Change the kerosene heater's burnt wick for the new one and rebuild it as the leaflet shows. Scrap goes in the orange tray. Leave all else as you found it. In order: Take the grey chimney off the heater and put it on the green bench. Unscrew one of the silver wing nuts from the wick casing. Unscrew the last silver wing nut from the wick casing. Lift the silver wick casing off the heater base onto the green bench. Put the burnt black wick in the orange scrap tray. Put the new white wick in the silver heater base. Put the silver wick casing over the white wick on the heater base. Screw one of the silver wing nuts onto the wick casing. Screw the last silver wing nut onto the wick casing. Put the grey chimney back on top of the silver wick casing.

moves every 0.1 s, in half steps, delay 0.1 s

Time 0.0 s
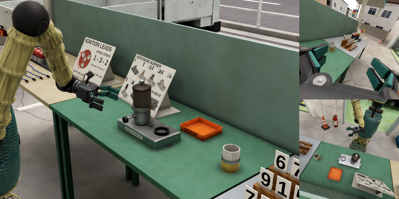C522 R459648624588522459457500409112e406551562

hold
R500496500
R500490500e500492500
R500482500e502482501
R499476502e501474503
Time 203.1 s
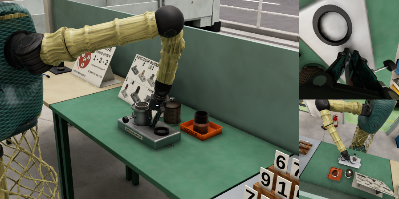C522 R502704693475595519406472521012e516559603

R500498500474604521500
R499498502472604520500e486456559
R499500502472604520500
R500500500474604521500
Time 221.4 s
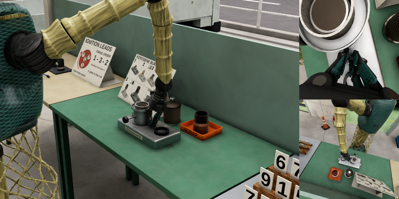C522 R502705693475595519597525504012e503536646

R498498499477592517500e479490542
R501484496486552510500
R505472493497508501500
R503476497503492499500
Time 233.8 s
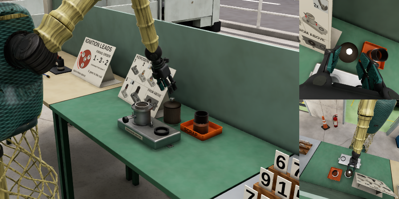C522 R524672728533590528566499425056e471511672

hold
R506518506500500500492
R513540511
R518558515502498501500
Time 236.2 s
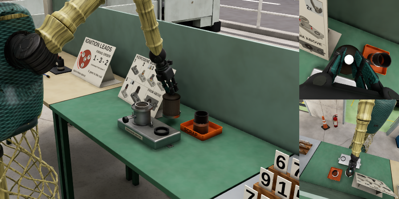C522 R528673731532590530566501425027e473513673

R458396475498496499500
R450404472498496499500
R438422466
R427442460500496500500
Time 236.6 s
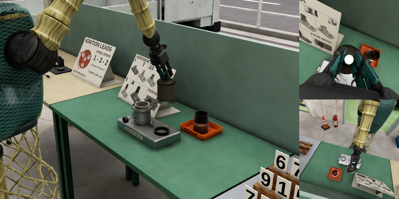C522 R518649725532590530568500427027e452491665

R418468455
R414490449
R417500452500498500500e492476451
R425502459499496502500
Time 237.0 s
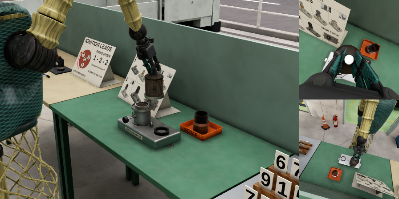C522 R502643716532589531569500428027e447485656

R444508472
R464516483
R482528490
R493532495
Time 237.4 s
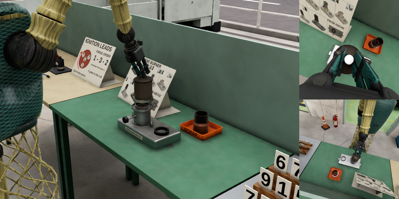C522 R490645710531590531571500429027e448483649

R498520499
hold
hold
hold
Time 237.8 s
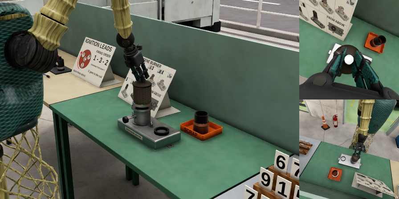C522 R490650709531590531571500429027e454486649

hold
R500500500
hold
hold
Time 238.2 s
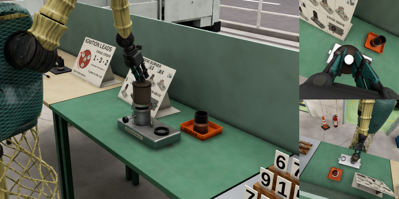C522 R489650709531590531571500429027e454486649

hold
hold
R498498499
hold
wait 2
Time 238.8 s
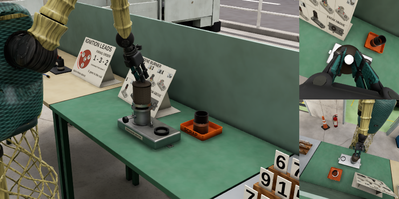C522 R489650709531590531571500429027e454486649

R498500499
R498504499
R499508497503500499500
R499508497
R499508497
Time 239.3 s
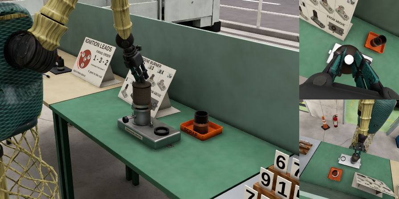C522 R489651709531589532571501429027e458488647

R497508501
R497508503
R497510501
R498510499
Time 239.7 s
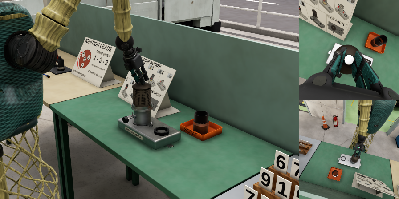C522 R489653709531589532571501429027e461490648

R501508498
R498498499
hold
hold
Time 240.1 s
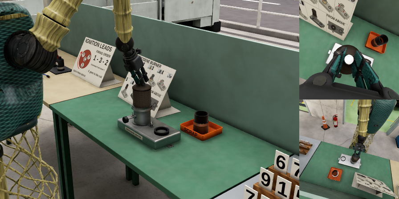C522 R489654709531589532571501429027e462490648

hold
hold
hold
R500500500500500500529
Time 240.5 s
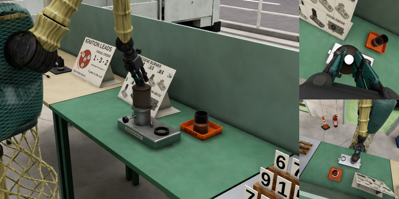C522 R489654709531589532571501429027e462490648

hold
hold
hold
R498498499
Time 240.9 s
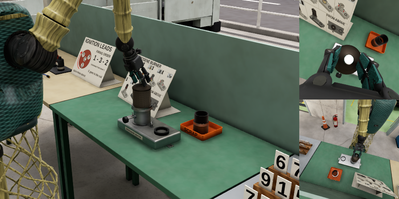C522 R489654709531589532571501429056e462490648

R493484495
R487464489500500500540
R481434483500500500540
R477408479500500500540
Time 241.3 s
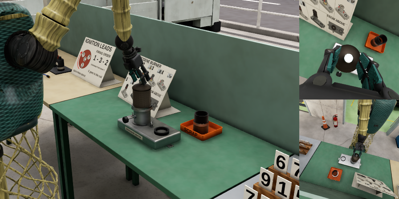C522 R488651708531589532571501429057e458487646

R482398483498500499540
R488402492
R494422498
R500446500499500502500
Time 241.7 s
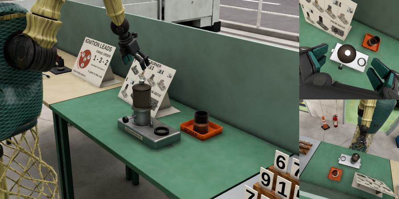C522 R484631704531589532571501429112e431473641

R503472499
R503490499
hold
R499500502
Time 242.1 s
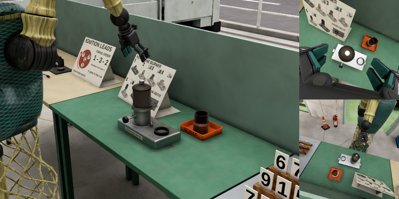C522 R484623704531590532571501429112e419470642

hold
hold
hold
hold
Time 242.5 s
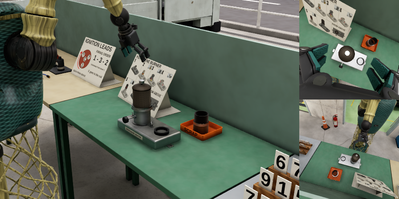C522 R484623704531590532571501429112e419470642

hold
hold
hold
hold
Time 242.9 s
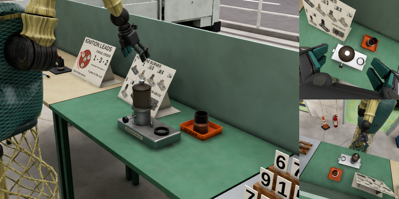C522 R484623704531590532571501429112e419470642

hold
hold
hold
hold
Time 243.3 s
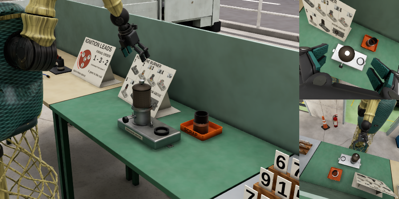C522 R484623704531590532571501429112e419470642

done
